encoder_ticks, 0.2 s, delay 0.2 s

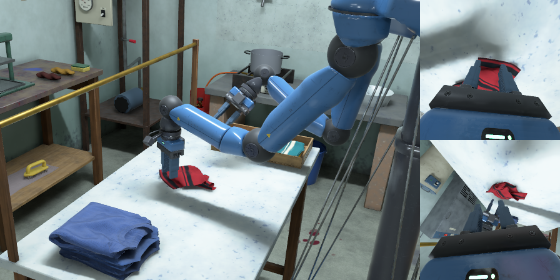R joints 3 2 124 33 -93 -81, 515 -113 174, 48 53 -70, -86 14 -49, 36. L joints -11 30 73 0 -103 -112, 603 112 55, 1 0 -100, 83 -55 0, 41. Torso joints 670. Base. Camera -20 1340 759, 34 -86 -39, -92 -39 5
2078,2070,3461,2426,995,1124,36,1919,2392,2883,2046,873,769,41,670,0,0,2048

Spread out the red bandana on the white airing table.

2140,2075,3432,2556,995,1108,36,1920,2392,2877,2046,878,778,41,670,0,0,2048
